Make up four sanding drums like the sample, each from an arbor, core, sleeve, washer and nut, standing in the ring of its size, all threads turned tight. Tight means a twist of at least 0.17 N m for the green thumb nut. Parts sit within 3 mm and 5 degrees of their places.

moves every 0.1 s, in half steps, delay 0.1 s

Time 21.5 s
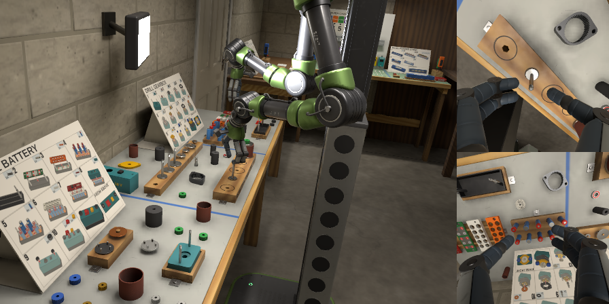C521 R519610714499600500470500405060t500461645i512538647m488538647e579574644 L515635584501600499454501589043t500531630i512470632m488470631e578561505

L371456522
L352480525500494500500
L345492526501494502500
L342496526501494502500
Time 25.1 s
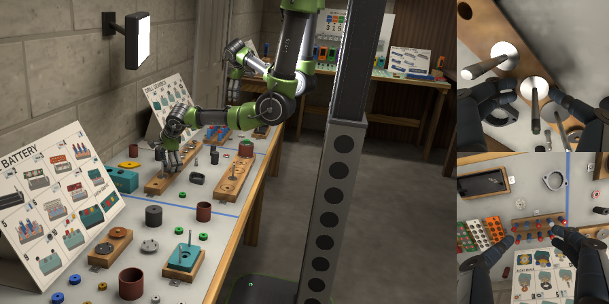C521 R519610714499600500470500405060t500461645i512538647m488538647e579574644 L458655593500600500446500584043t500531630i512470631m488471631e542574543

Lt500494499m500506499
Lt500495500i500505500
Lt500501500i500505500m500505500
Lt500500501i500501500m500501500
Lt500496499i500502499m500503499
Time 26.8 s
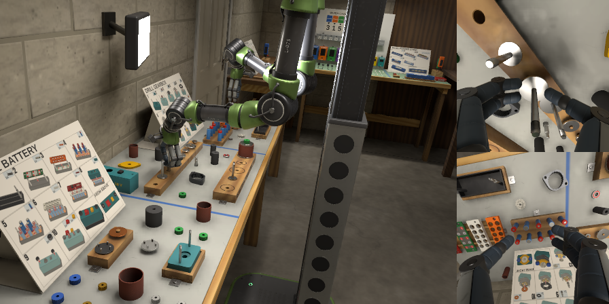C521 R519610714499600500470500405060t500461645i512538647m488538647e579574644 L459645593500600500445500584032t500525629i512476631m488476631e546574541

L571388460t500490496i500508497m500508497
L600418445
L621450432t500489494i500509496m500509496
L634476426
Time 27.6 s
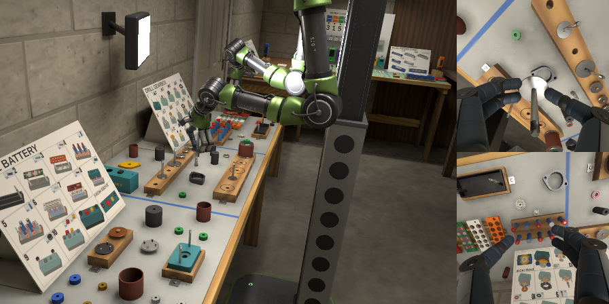C521 R519610714499600500470500405060t500461645i512538647m488538647e579574644 L490628576500600500446500584032t500525628i512476631m488476631e582566527

L630534430
L606564442
L579588457
L547594475
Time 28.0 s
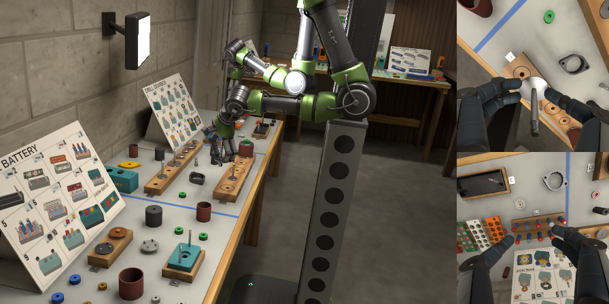C521 R519610714499600500470500405060t500461645i512538647m488538647e579574644 L507632567500600500446499584032t500525628i512476631m488476631e596558524

L524584487
L510556494
L503530497
hold
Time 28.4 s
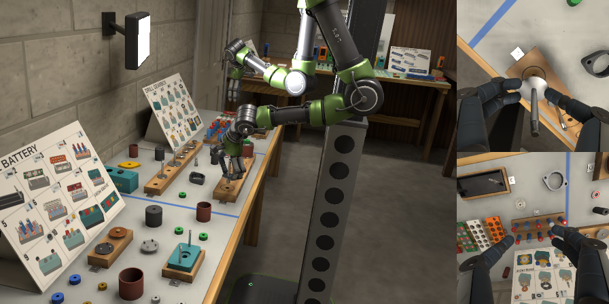C521 R519610714499600500470500405060t500461645i512538647m488538647e579574644 L513645564500600500446500584032t500525628i512476631m488476631e599557525

hold
hold
hold
hold
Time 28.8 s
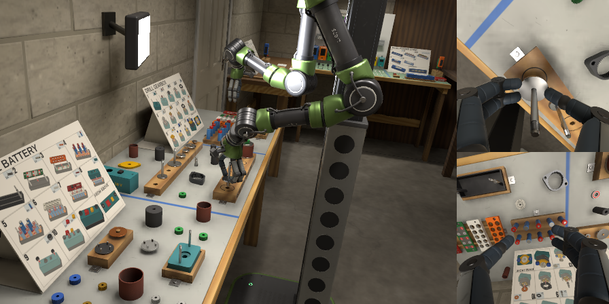C521 R519610714499600500470500405060t500461645i512538647m488538647e579574644 L513646564500600500446500584032t500525628i512476631m488476631e598557525

hold
L499500498
L497500500
hold
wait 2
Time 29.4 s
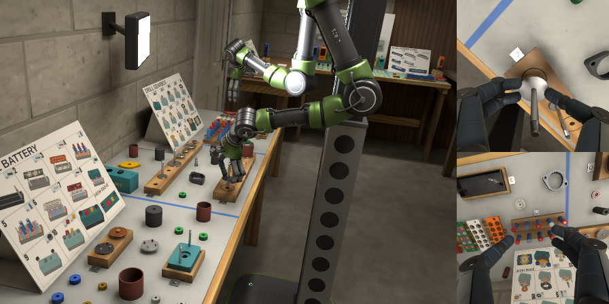C521 R519610714499600500470500405060t500461645i512538647m488538647e579574644 L512646564500600500446500584032t500525628i512476631m488476631e598558525

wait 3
L501502502
L501506502
L501510502
L502512499
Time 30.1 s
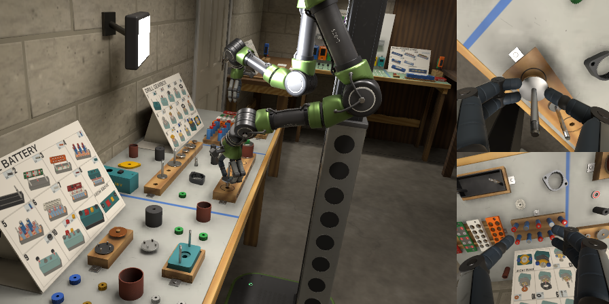C521 R519610714499600500470500405060t500461645i512538647m488538647e579574644 L512647564500600500446500584032t500525628i512476631m488476631e598558525

L502514499
L502514499498500501500
hold
hold
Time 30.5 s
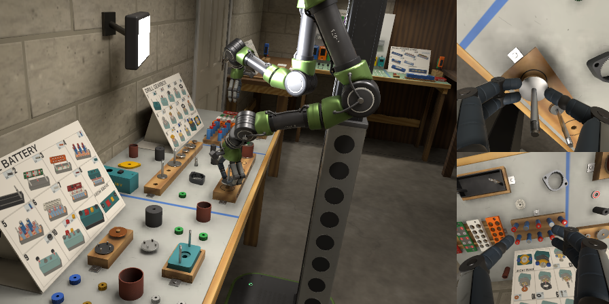C521 R519610714499600500470500405060t500461645i512538647m488538647e579574644 L512649564500600500446500584032t500525628i512476631m488476631e597558525

hold
hold
L502510499
L502518499
L502524499
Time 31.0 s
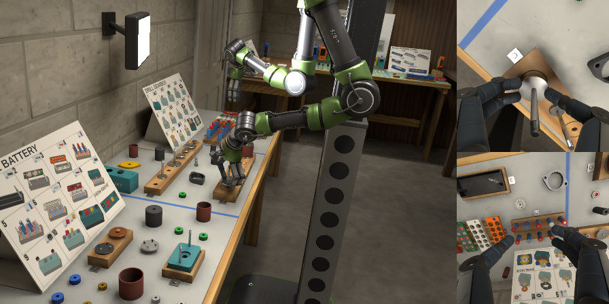C521 R519610714499600500470500405060t500461645i512538647m488538647e579574644 L512650564499600499446500584032t500525628i512476631m488476631e597558524

L500524500
L500520500
L500514500
hold
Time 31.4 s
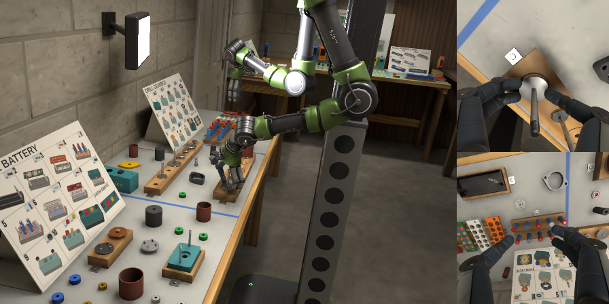C521 R519610714499600500470500405060t500461645i512538647m488538647e579574644 L513654564499600499446500584032t500525628i512476631m488476631e595559525

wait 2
L502502499t500491496i500507497m500507497
Lt500497499i500502499m500502499
L502500499t500501500i500499500m500499500
Lt500502500i500498500m500498500
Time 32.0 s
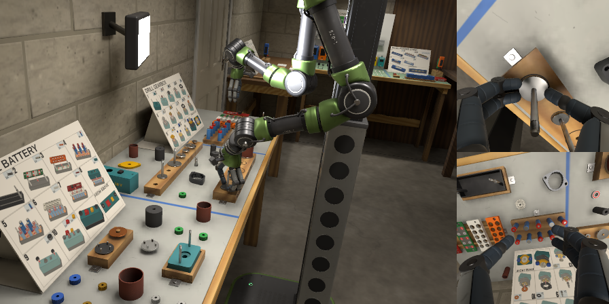C521 R519610714499600500470500405060t500461645i512538647m488538647e579574644 L512654564499600500446500584032t500525628i512476631m488476631e595559525

Lt500504500i500496500m500496500
Lt500505500i500495500m500495500
Lt500509503i500492501m500493501
Li500494501
Lt500504502
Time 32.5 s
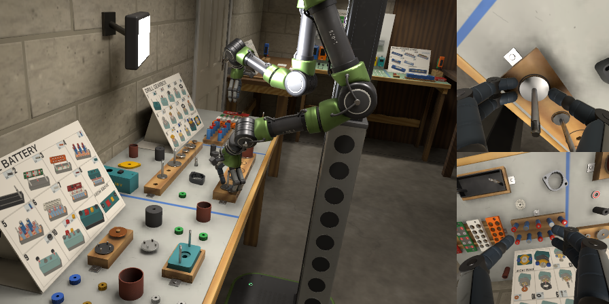C521 R519610714499600500470500405060t500461645i512538647m488538647e579574644 L513654564499600500446500584045t500532630i512469631m488469631e595559525

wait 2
L500500500
L500498500t500502501
L500494500
L500492500
hold
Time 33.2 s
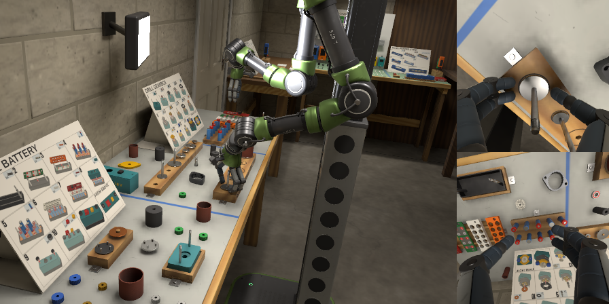C521 R519610714499600500470500405060t500461645i512538647m488538647e579574644 L513654564499600500446500584050t500535631i512467632m488467632e595559525

Lt500499500
hold
hold
L502474499
L502446499
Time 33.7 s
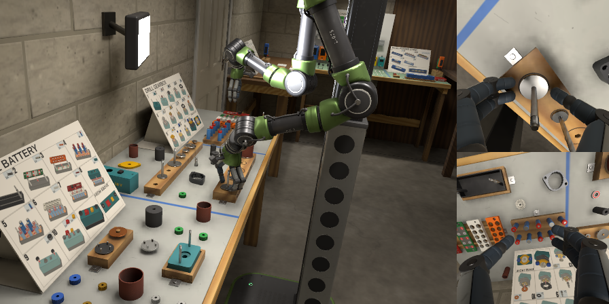C521 R519610714499600500470500405060t500461645i512538647m488538647e579574644 L512653564499600499446500584050t500534631i512467632m488467632e596559525

L502410499
L497388503t500502502i500498503m500498503
L480382517
L459392538
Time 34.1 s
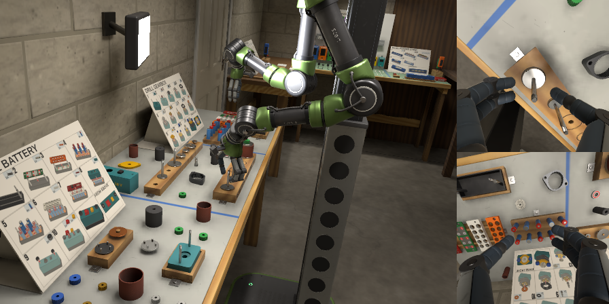C521 R519610714499600500470500405060t500461645i512538647m488538647e579574644 L512643564499600500446500584051t500535632i512466632m488467632e599557524

L432422562
L409452582
L394476595502500499500
L388490600
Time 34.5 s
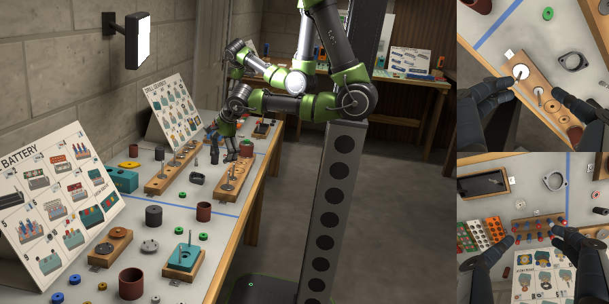C521 R519610714499600500470500405060t500461645i512538647m488538647e579574644 L504629571499600499446500584054t500536633i512465635m488465635e591561520

L387494601
L388496603
L390496602
L390498602
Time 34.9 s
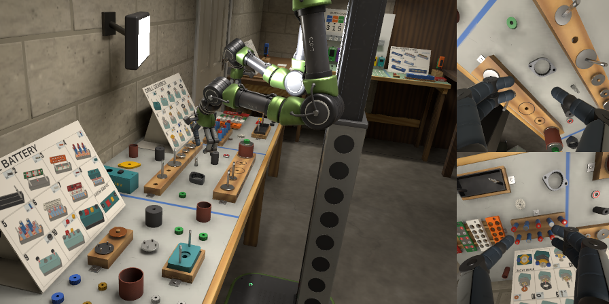C521 R519610714499600500470500405060t500461645i512538647m488538647e579574644 L487628586500600500446500584054t500536633i512465635m488465635e570570527

L394502598
L400506590
L420514572500498500500
L441518554
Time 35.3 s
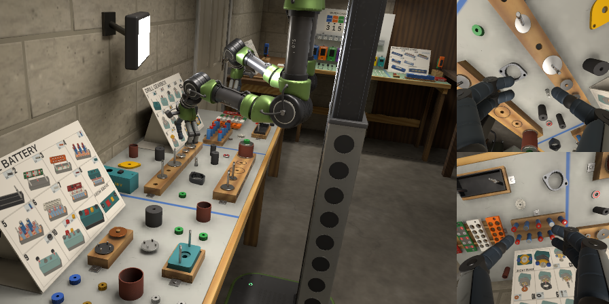C521 R519610714499600500470500405060t500461645i512538647m488538647e579574644 L470628602500600500446500584054t500536633i512465635m488465635e551574538

L467516532
hold
hold
hold
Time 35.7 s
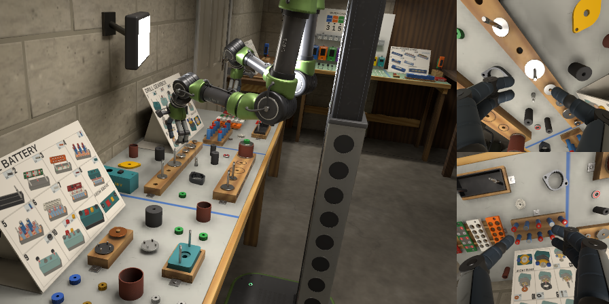C521 R519610714500600500470500405060t500461645i512538647m488538647e579574644 L462631608500600499446501584054t500536633i512465635m488465635e542574544

hold
hold
hold
hold
hold
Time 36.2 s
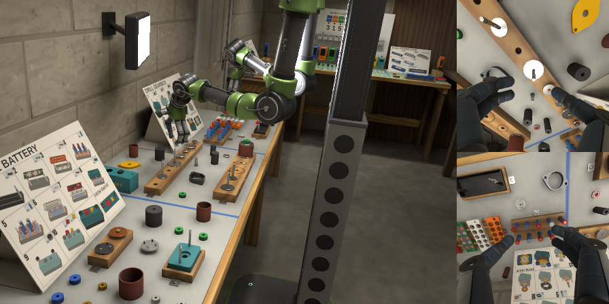C521 R519610714499600500470500405060t500461645i512538647m488538647e579574644 L462631609500600500446500584054t500536633i512465635m488465635e542574544

hold
hold
L503498497
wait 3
L502522499
L502548499
L502576499503500500500
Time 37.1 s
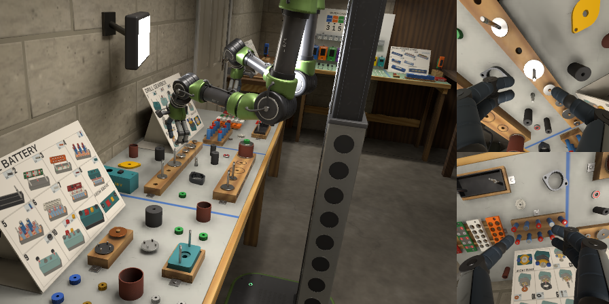C521 R519610714499600500470500405060t500461645i512538647m488538647e579574644 L462632609500600500446500584054t500536633i512465635m488465635e542574544

L502592499
L502596499
L503590497
L503574497
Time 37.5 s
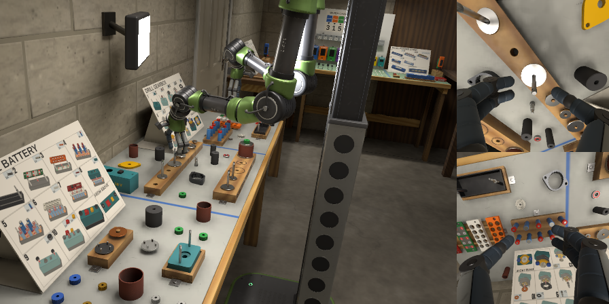C521 R519610714499600500470500405060t500461645i512538647m488538647e579574644 L462644609500600500446500584054t500536633i512465635m488465635e541574545

L503556497t500495496i500504496m500504496
L502534499i500505496m500505496
Lt500495497
Lt500496499i500504499m500504499
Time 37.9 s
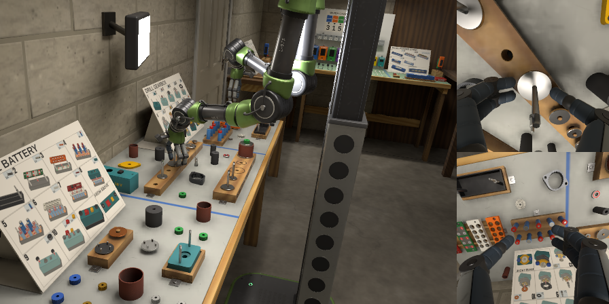C521 R519610714499600500470500405060t500461645i512538647m488538647e579574644 L462655609500600501446500584046t500532630i512469631m488469631e539574546

Lt500495500i500505500m500505500
Lt500495500i500505500m500505500
Lt500501500i500502500m500501500
Lt500495498i500504498m500504498
Lt500491496i500507497m500507497
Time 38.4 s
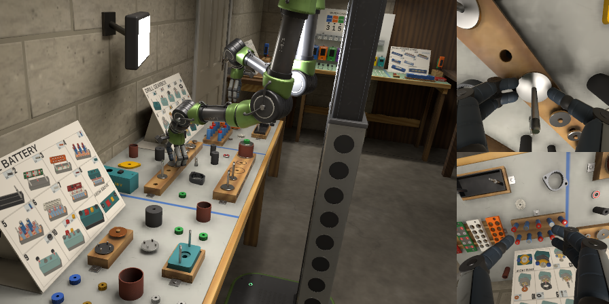C521 R519610714499600500470500405060t500461645i512538647m488538647e579574644 L462655609500600501446499584041t500530630i512472631m488472631e539574546

Lt500487494i500509496m500509496
hold
Lt500487494
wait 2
L502490499
L502478499
L502458499
L502436499500502500500
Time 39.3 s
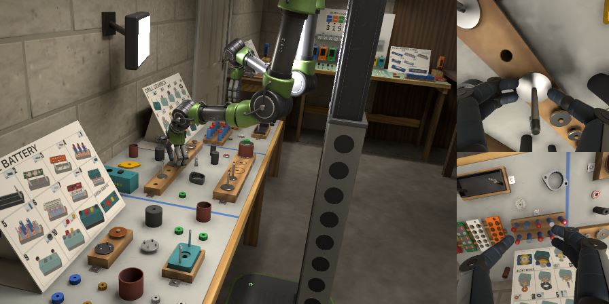C521 R519610714499600500470500405060t500461645i512538647m488538647e579574644 L462654609500600501446499584041t500530629i512472631m488472631e540574546

L509408498500514500500
L520386496500530500500
L549382492500540500500
L579392490500546500500
